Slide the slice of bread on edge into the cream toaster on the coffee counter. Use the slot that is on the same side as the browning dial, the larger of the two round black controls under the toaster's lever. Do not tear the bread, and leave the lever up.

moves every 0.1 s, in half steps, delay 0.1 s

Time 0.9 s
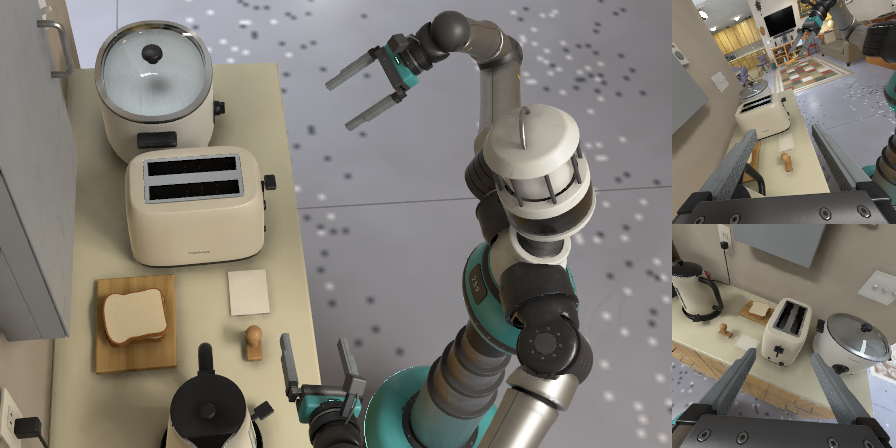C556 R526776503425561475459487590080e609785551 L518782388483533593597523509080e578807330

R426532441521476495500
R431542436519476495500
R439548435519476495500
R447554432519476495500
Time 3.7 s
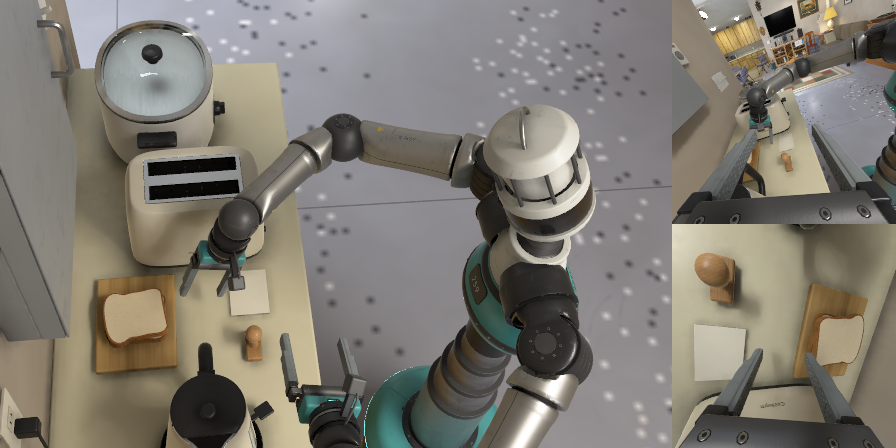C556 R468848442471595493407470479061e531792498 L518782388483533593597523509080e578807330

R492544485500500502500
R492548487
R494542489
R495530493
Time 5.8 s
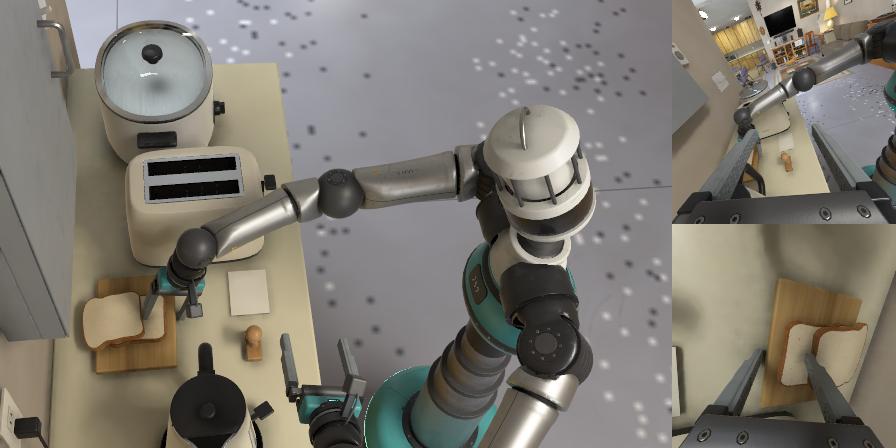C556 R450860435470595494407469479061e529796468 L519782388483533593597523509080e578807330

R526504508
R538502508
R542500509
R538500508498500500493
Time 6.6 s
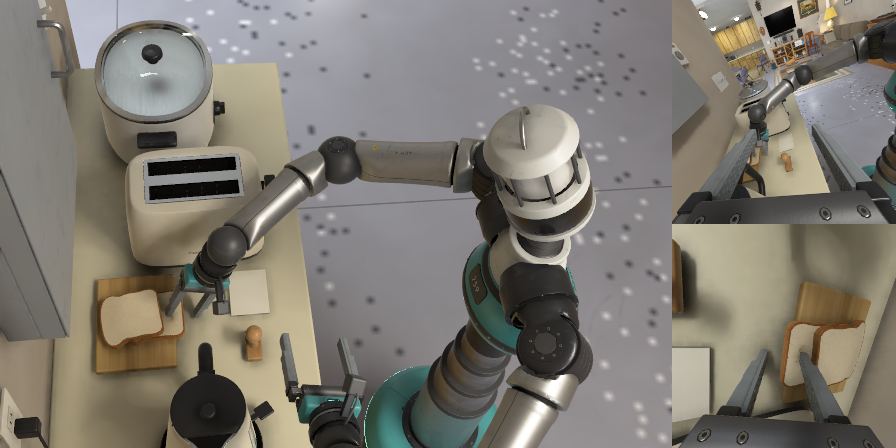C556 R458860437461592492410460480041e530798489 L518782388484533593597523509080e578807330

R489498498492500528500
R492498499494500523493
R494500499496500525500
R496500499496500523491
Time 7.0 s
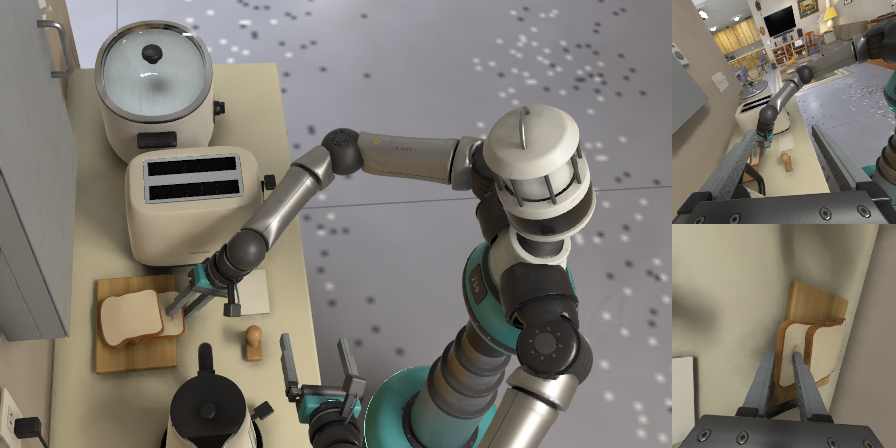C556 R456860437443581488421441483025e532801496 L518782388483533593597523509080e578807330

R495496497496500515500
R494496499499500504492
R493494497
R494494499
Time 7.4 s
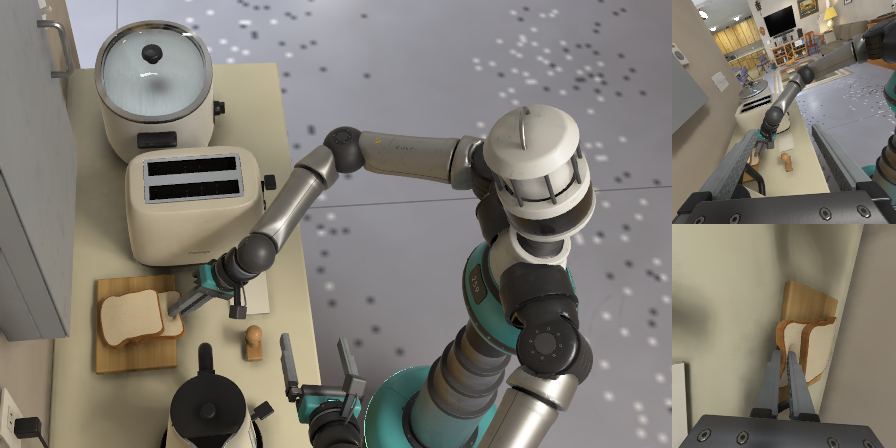C556 R455859437436575486427434484009e533803499 L518782388483533593597523509080e578807330

hold
R498498500
hold
hold
R496490499502500498500
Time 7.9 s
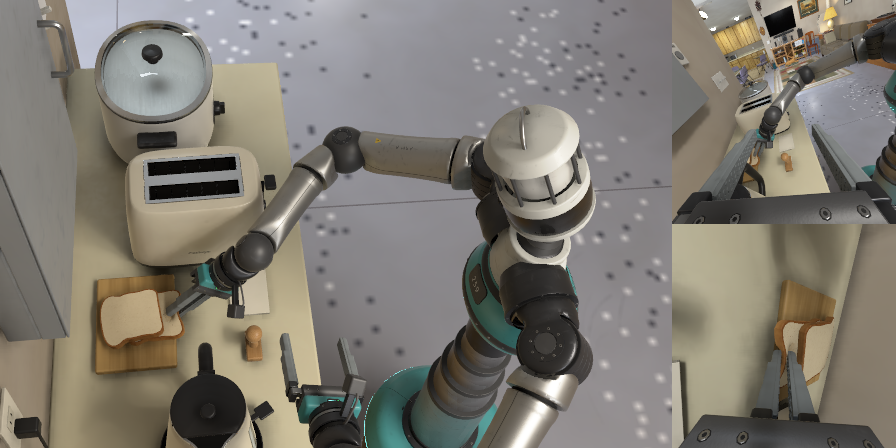C556 R454858436436575486426434484008e533803499 L518782388483533593597523509080e578807330

R494478499501500494500
R489462498502500488500
R486450498505498483500
R485440496505498481500
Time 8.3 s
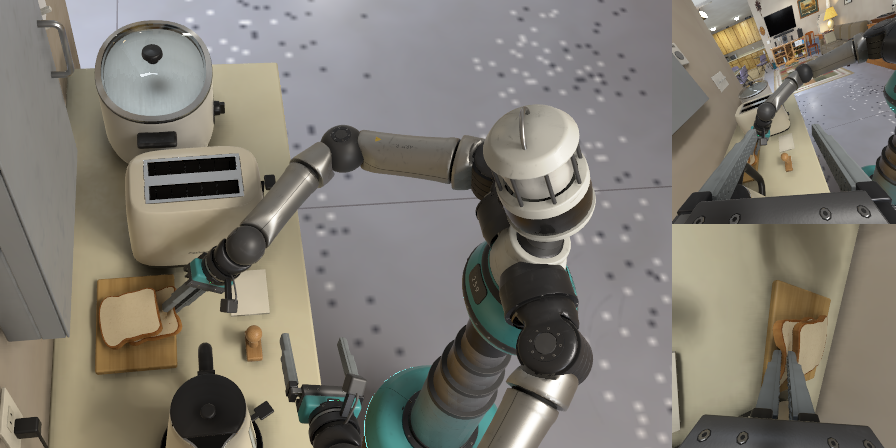C556 R452852436441580487422440483008e532799497 L518782388483533593597523509080e578807330

R489436498503500479500
R491430497503500481500
R494426499505500481500
R494422501503504483500
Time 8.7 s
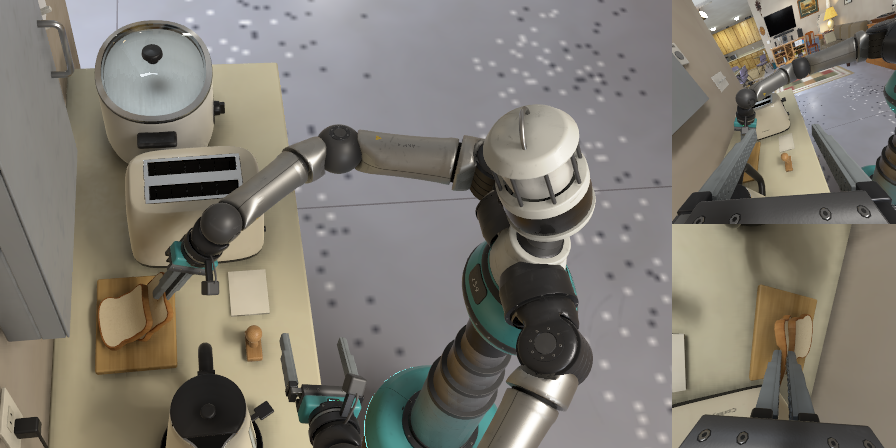C556 R450840436452587489415451481008e529790489 L518782388483533593597523509080e578807330

R496420503500508486500
R502418510494516489500
R503416518489526494500
R503420522487532496500
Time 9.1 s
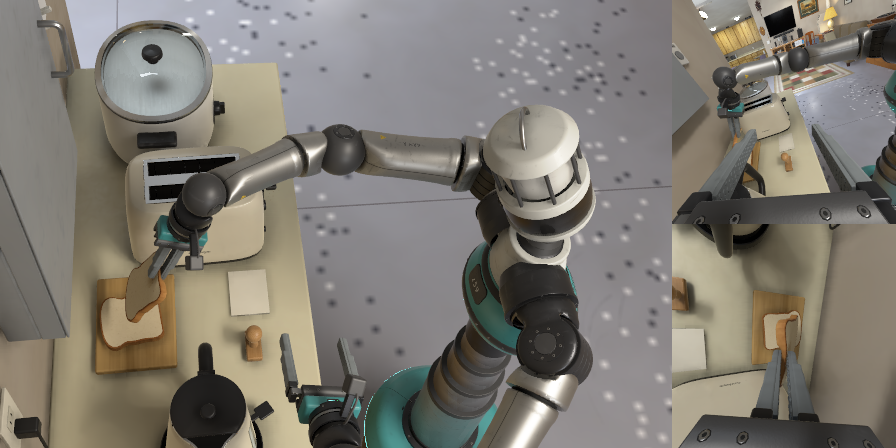C556 R450819437462592491408462490008e528779479 L518782388483533593597523509080e578807330

R506422523486534498500
R505420521486534498500
R506422523486532498500
R506430523486532498500
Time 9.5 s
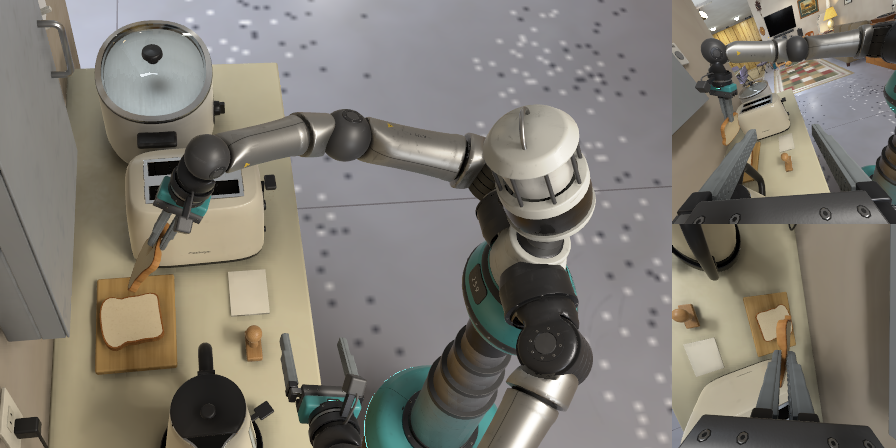C556 R451802442462592491409464518008e529770480 L518782388483533593597523509080e578807330

R507438531486532498500
R508448537486532498500
R511458541486534498500
R511468545486534498500
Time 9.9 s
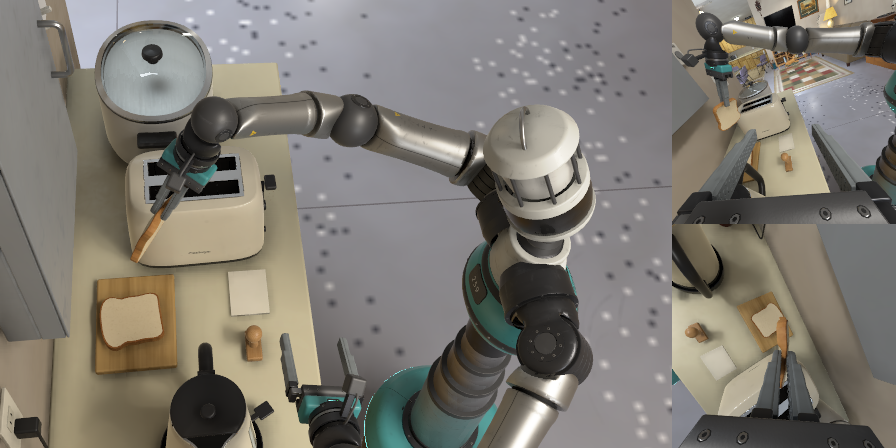C556 R453789449460591490416469544008e531763483 L518782388483533593597523509080e578807330

R514476548486532498500
R515484554486532498500
R515492558486532498500
R516498560486532498500
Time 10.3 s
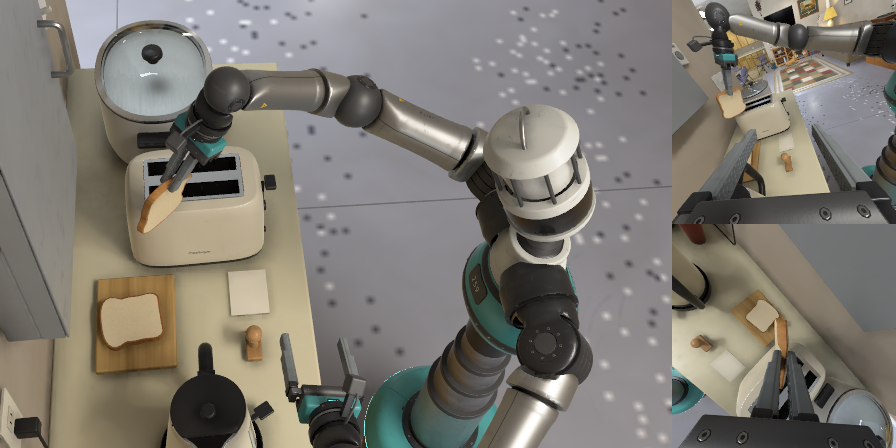C556 R456784460459591490430476567008e533762493 L518782388483533593597523509080e578807330

R518500564486534498500
R518500564486534498500
R518500562486532498500
R516500562484532499500
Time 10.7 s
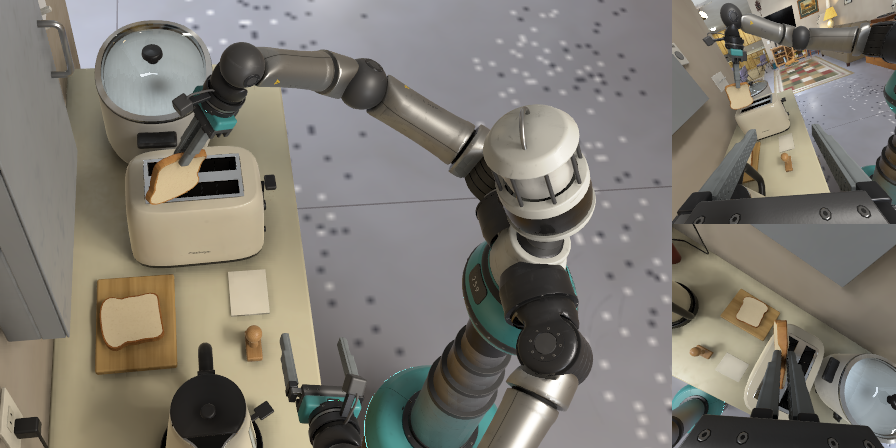C556 R459784473457590491447483583008e537765506 L518782388483533593597523509080e578807330

R516502562484532499500
R515506558486532498500
R514510552488530498500
R511510541491522497500
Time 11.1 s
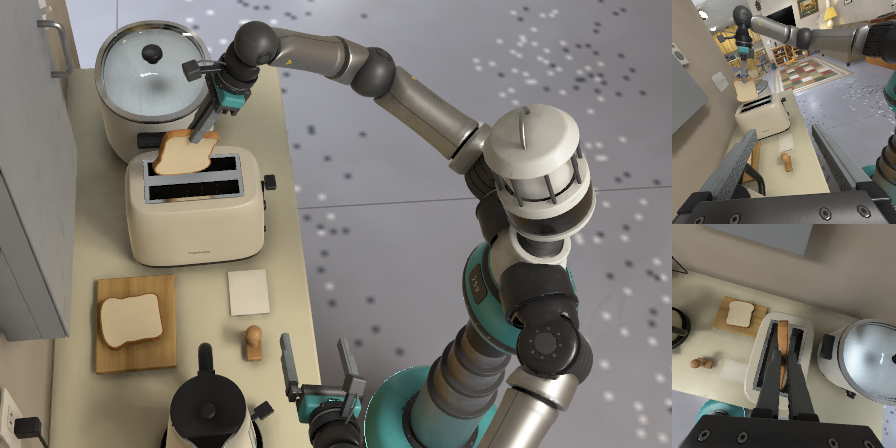C556 R463785486456589491469495595008e541768517 L518782388483533593597523509080e578807330

R506508525494514499500
R504506512
R500502502500502500500
hold
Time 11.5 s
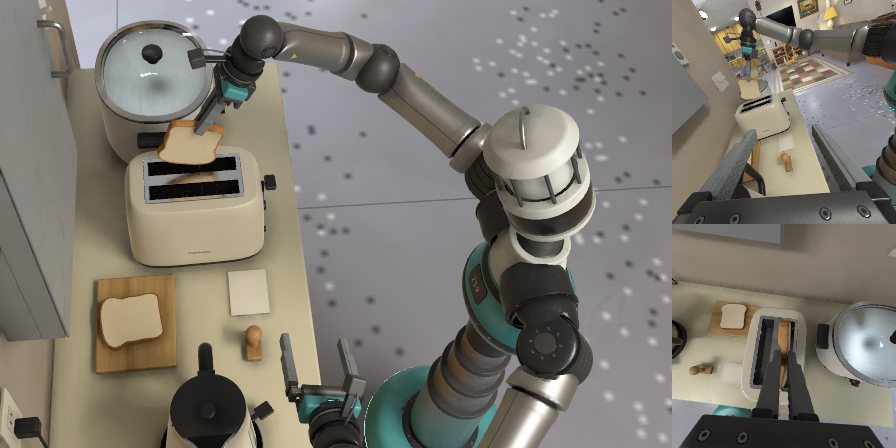C556 R464787492455589491481500598008e544770521 L518782388483533593597523509080e578807330

hold
hold
hold
hold
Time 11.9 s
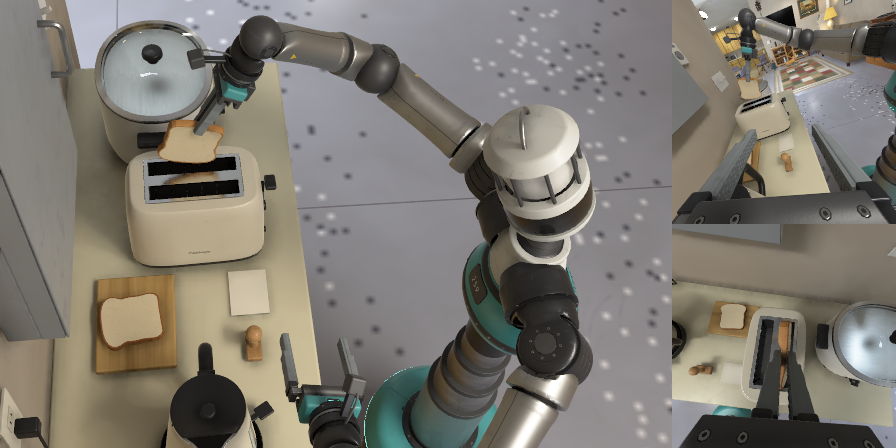C556 R464787492455589492481500598008e544769521 L518782388483533593597523509080e578807330

hold
hold
hold
hold
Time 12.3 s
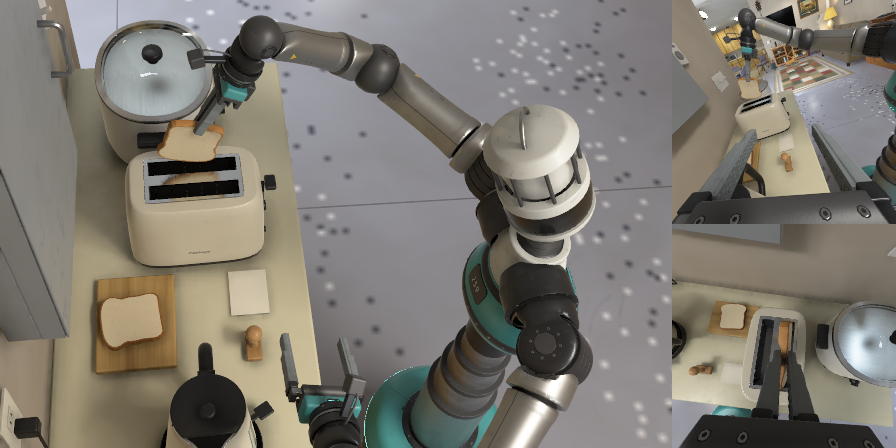C556 R464787492455589492481500598008e544769521 L518782388483533593597523509080e578807330

hold
hold
hold
hold
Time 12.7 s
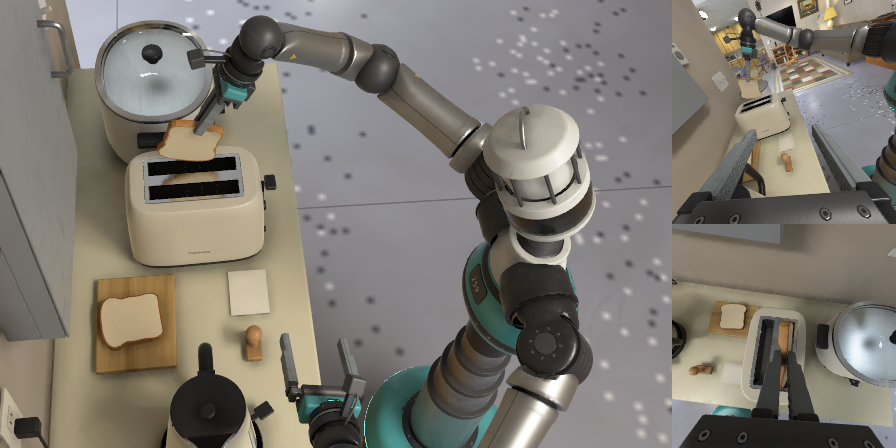C556 R464787492455589492481500598008e544769521 L518782388483533593597523509080e578807330

hold
hold
hold
hold
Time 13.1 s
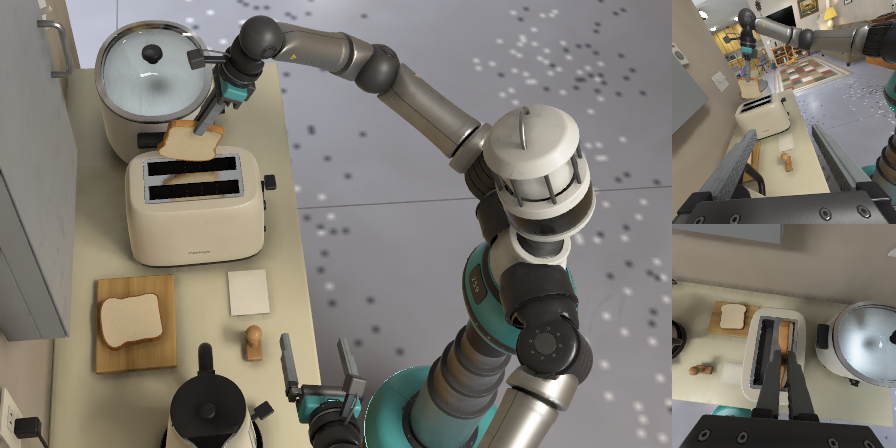C556 R464787492455589492481500598008e544769521 L518782388483533593597523509080e578807330

hold
hold
R504510501
R509520503
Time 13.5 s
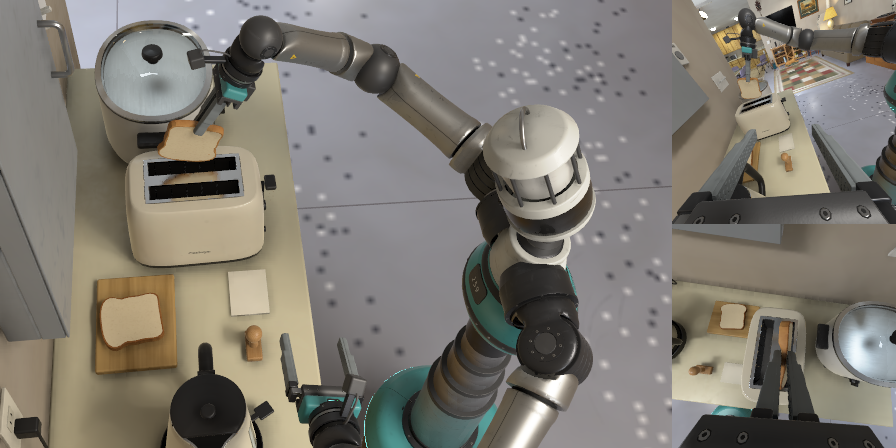C556 R464787492455589492481500598008e544769521 L518782388483533593597523509080e578807330

R507530503
R504536501498500500500
R502546500
R500552500
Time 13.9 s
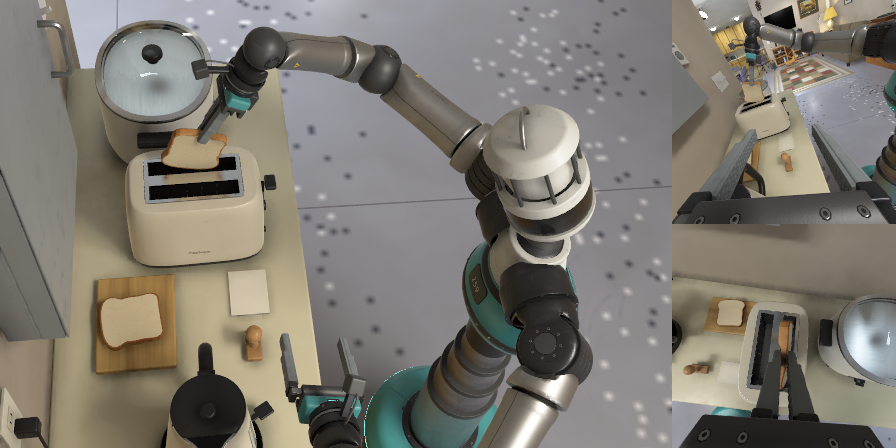C556 R465794493455589491481500598008e546773524 L518782388483533593597523509080e578807330

R500556500
R500556500
R498548498
R493538497
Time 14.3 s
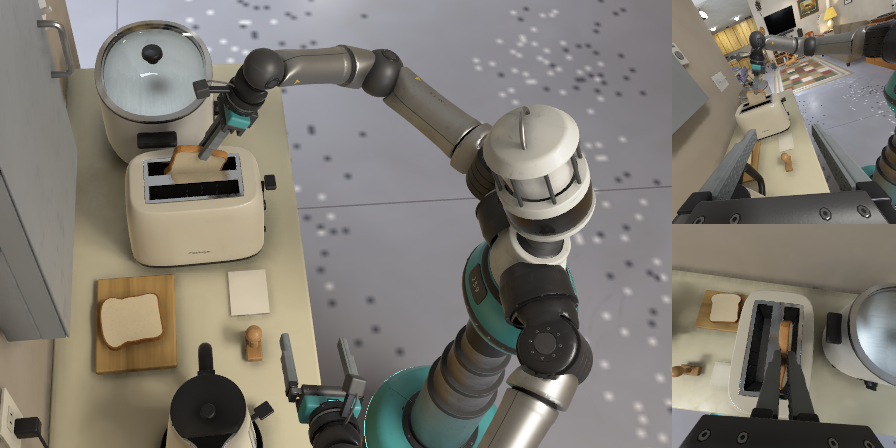C556 R465806493455589491482500598008e547779528 L518782388483533593597523509080e578807330

R488524498
R486516498
R489508498
hold
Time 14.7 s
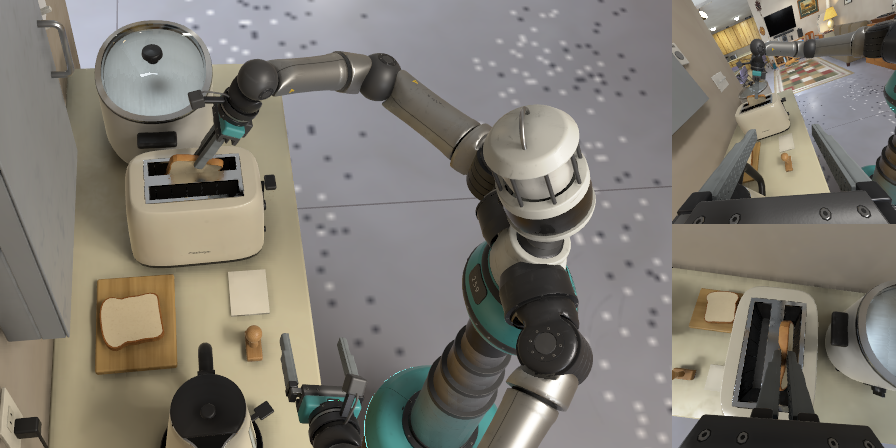C556 R463811492455589491481500598008e547781527 L518782388483533593597523509080e578807330

hold
hold
R500500500500500500524
hold
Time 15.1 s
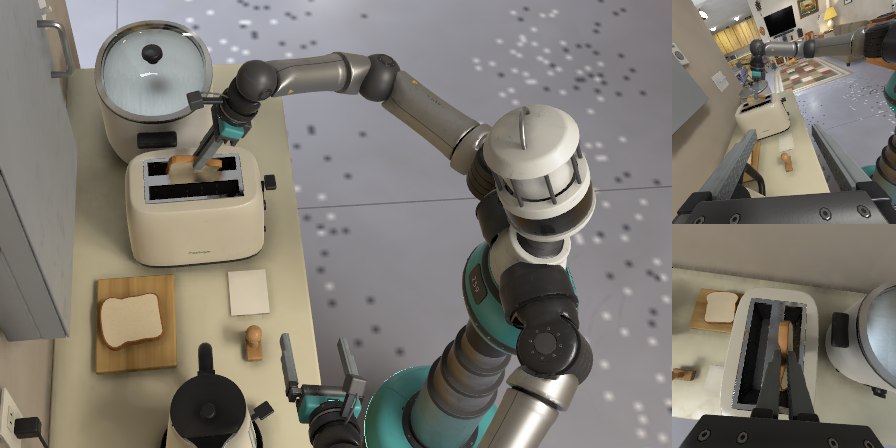C556 R462811492455589491481500598010e547781527 L518782388483533593597523509080e578807330

R500498500
hold
R500500500
hold
R502494502
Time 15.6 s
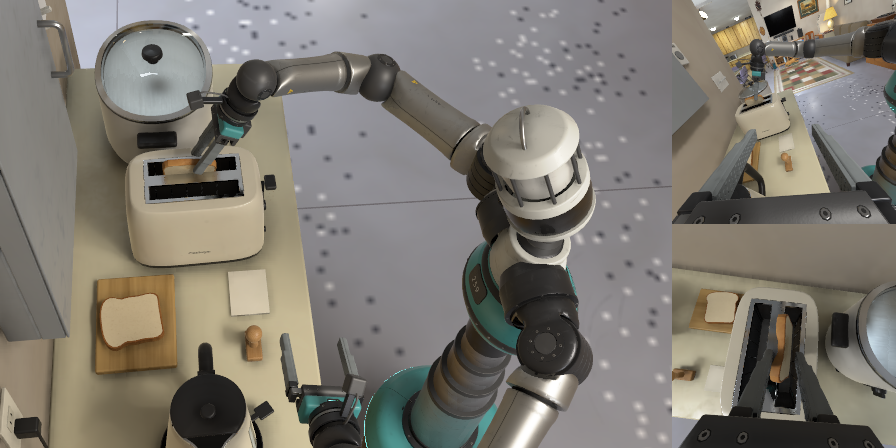C556 R462811492455589491481500598032e547781527 L518782388483533593597523509080e578807330

R506484501
R511468502
R517452503
R527438504e509472505
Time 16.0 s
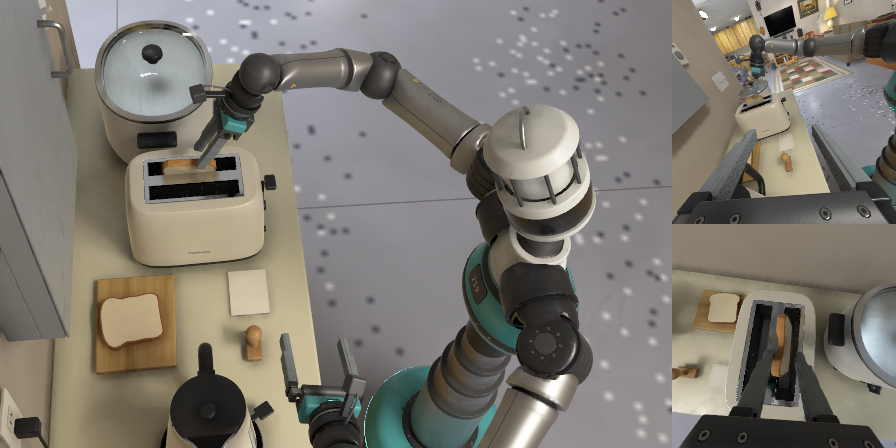C556 R464806493455589491481500598032e547780527 L518782388483533593597523509080e578807330

R537428506e516466510
R544426509
R546430509
R537446506
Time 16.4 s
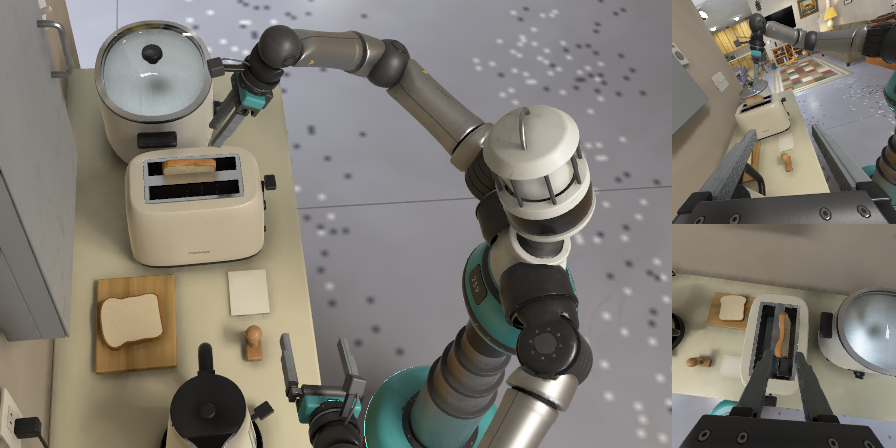C556 R471792494455589491481500598032e550773529 L518781388483533593597523509080e578807330

R525464504
R514480502
hold
hold
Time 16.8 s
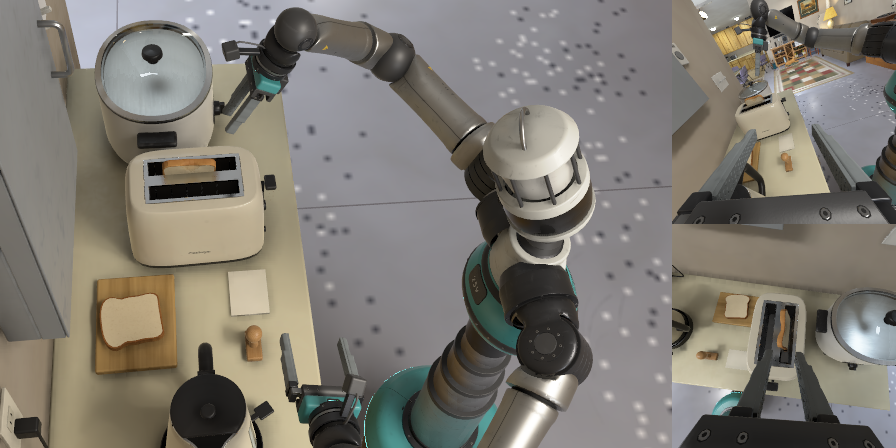C556 R478783495455589491481500598032e551770530 L518782388483533593597523509080e578808330

hold
hold
R500500500
hold
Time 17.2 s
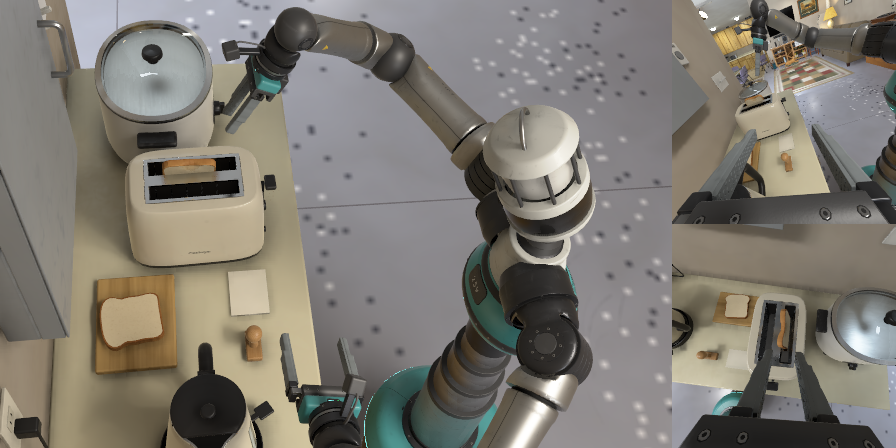C556 R478783495455589491481500598032e551770530 L518782388483533593597523509080e578808330

hold
hold
hold
hold
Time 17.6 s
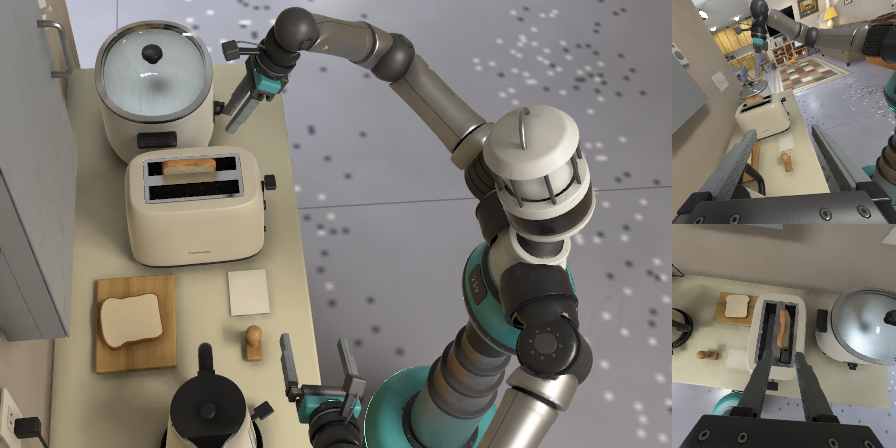C556 R478783495455589491481500598032e551770530 L518782388483533593597523509080e578808330

done
